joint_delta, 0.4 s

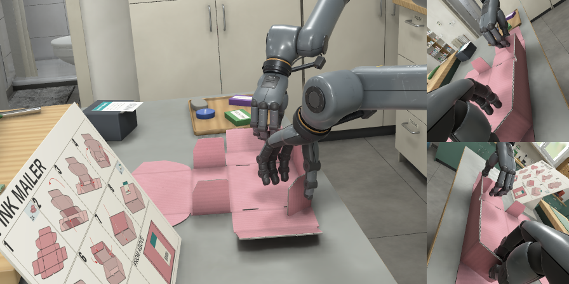R joints 17 70 -61 125 43 -30 2, 418 -138 838, 7 2 -100, 47 88 5, 0, tips 17 41 123, 24 54 124, 6 54 124, -13 49 121. L joints 9 62 -51 126 42 -40 -3, 417 126 840, 6 0 -100, -48 88 -3, 65, tips 17 -6 124, 27 -87 124, 6 -87 125, -16 -87 121. Torso joints 727. Base. Camera 586 1177 1321, -2 -94 -35, -100 5 -7

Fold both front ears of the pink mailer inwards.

R500499500499499499501501t506530485i499485493m500484491r500500500 L505503506492510502501501t500500500i500500500m500500500r500499500 B500500500
